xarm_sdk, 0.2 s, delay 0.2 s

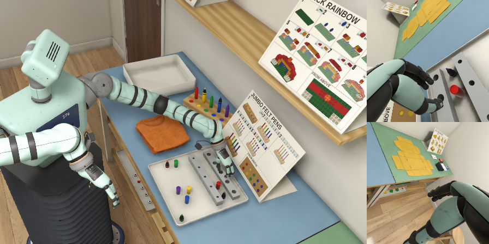R 478 -144 1187, 0 0 -100, 100 0 0, 81, tips 13 -10 103, 18 89 104, 3 90 105. L 602 391 871, 0 2 -100, -98 21 0, 30, tips 13 -18 105, 18 -61 106, 3 -61 106. Base. Camera 1005 -553 2064, -41 62 -67, 81 58 5
right.set_servo_cartesian([478.4, -144.2, 1187.1, 180.0, 0.0, 89.9])
right.set_gripper_position(850)
right.move_thumb(12.6, -10.3, 103.3)
right.move_index(17.8, 89.0, 104.3)
right.move_middle(3.4, 89.6, 105.3)
left.set_servo_cartesian([601.7, 391.5, 871.3, -179.9, 0.9, -101.8])
left.set_gripper_position(316)
left.move_thumb(13.0, -18.3, 104.6)
left.move_index(18.1, -60.6, 105.6)
left.move_middle(3.3, -61.1, 105.6)
base.move(0.0, 0.0, 0.0)

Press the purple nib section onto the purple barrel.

right.set_servo_cartesian([478.2, -144.4, 1187.1, 180.0, -0.1, 90.0])
left.set_servo_cartesian([638.6, 350.7, 853.2, -180.1, 0.1, -108.5])
left.set_gripper_position(320)
left.move_thumb(12.8, -18.4, 104.6)
left.move_index(18.2, -61.5, 105.5)
left.move_middle(3.3, -61.8, 105.6)
